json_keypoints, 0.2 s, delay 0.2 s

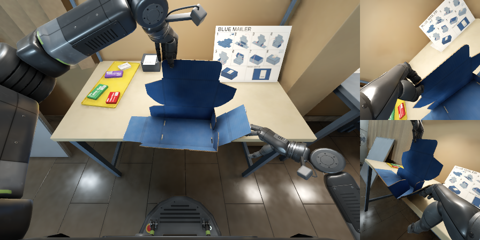R 357 -262 840, 19 53 -83, 79 42 45, 87, tips 15 -5 124, 21 95 127, 4 99 125, -13 100 122, -28 99 105. L 541 28 1073, 0 0 -100, -98 19 0, 0, tips 16 -46 121, 19 -58 125, 4 -57 125, -13 -56 123, -28 -55 109. Base. Head 0 49. Camera 104 -2 1335, 60 0 -80, 0 -100 0
{"right": {"points": [334.7, -326.0, 938.9, 315.1, -284.8, 815.7, 399.3, -239.6, 863.9], "thumb": [15.3, -5.1, 124.3], "index": [20.6, 95.1, 127.2], "middle": [4.1, 98.6, 125.3], "ring": [-12.7, 99.7, 121.5], "little": [-28.3, 99.3, 105.1]}, "left": {"points": [540.5, 28.6, 1193.1, 530.9, 30.0, 1073.1, 550.5, 26.3, 1073.1], "thumb": [16.5, -45.9, 120.8], "index": [18.8, -58.1, 124.7], "middle": [4.1, -57.5, 124.9], "ring": [-13.1, -56.0, 122.8], "little": [-28.0, -55.4, 109.3]}, "base": [0.0, 0.0, 0.000], "head": [0.001, 0.851]}

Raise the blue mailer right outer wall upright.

{"right": {"points": [328.2, -292.1, 958.3, 309.7, -241.5, 840.8, 392.9, -212.4, 879.7], "thumb": [15.4, 1.2, 125.1], "index": [20.4, 97.6, 126.6], "middle": [4.1, 96.7, 125.3], "ring": [-12.7, 98.8, 121.5], "little": [-28.3, 100.1, 105.0]}, "left": {"points": [541.9, 29.5, 1185.6, 530.8, 31.5, 1065.7, 550.5, 27.9, 1065.5], "thumb": [17.5, -64.6, 111.0], "index": [19.5, -41.7, 117.7], "middle": [4.5, -53.4, 123.6], "ring": [-12.9, -54.4, 122.3]}}
